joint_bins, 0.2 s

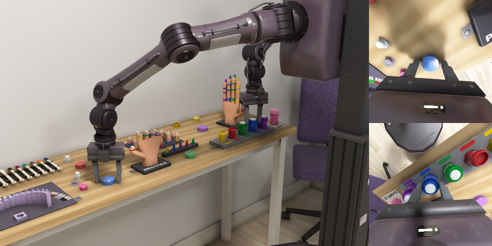R joints 92 17 -123 108 -59 -7 25, 365 -51 826, 0 0 -100, 46 89 0, 44. L joints 75 70 -120 51 -51 21 39, 388 648 776, 0 0 -100, -66 -75 0, 60. Torso joints 757. Base. Camera -686 1259 1364, 71 -63 -31, -66 -75 -1

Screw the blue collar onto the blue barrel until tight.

121 133 136 127 120 123 173 85 128 128 128 128 128 128 128 139 128 128 128 128
